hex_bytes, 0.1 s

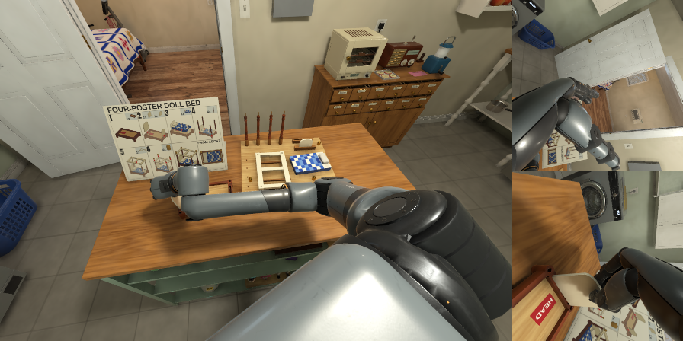R -279 540 375, -14 77 62, -97 1 -23, 0, tips 17 38 123, 24 54 125, 6 54 124, -14 43 56. L -335 29 160, 25 -13 96, 88 -38 -28, 96, tips 17 13 122, 29 -106 123, 6 -107 125, -18 -107 121. Base. Head -33 50. Camera 659, 0 76 65, 100 0 0

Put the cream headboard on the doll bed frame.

8017E98157D4826825FFF800800800800800800800800800800800800800800800800800800000800800800800800800800800800800800800800800800800800
